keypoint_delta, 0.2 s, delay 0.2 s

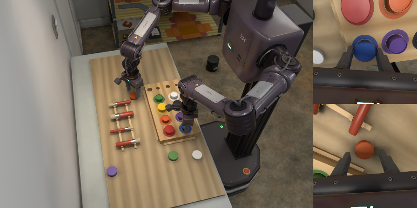R -115 1152 993, 0 100 0, -74 0 67, 61. L 144 1137 773, 1 100 0, 2 0 100, 47. Base. Camera 1204, 0 78 62, 100 0 0

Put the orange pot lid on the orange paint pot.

R500505499 L500498500501501509500501492
